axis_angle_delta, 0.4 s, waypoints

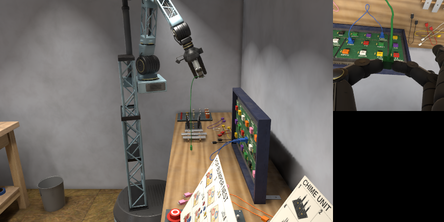R 324 -460 504, 38 -8 -92, 21 98 0, 14, tips 0 -21 158, 30 94 176, 0 16 160, -30 95 176. Base. Camera -142 -1966 753, 16 95 -28, 98 -18 -5

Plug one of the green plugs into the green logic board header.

position: 0.0 0.0 0.0; gripper: 0.0; thumb: 0.0 1.0 -0.5; index: 0.0 0.0 0.0; middle: 0.0 -1.5 -0.7; ring: 0.0 0.0 0.0
base: 0.0 0.0 0.0
